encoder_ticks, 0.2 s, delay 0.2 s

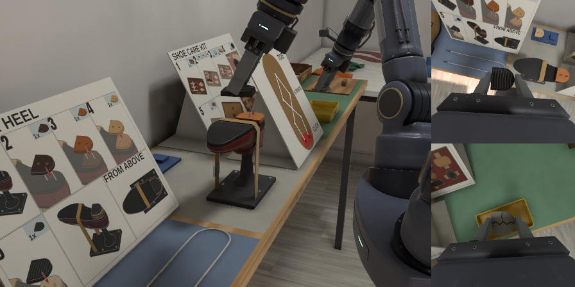R joints 55 14 -30 89 34 48 -73, 219 -692 106, 38 -21 -90, -48 -88 0, 53. L joints 61 -12 84 102 -15 63 19, 412 127 298, 44 -4 -90, -11 -99 0, 52. Torso joints 480. Camera 333 910 479, 14 -93 -35, -99 -15 0
2669,2205,1708,3058,2438,2589,1214,53,2738,1915,2999,3203,1876,2761,2259,52,480

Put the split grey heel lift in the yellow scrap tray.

2696,2242,1726,3072,2490,2556,1162,43,2738,1915,2999,3203,1876,2761,2259,42,480
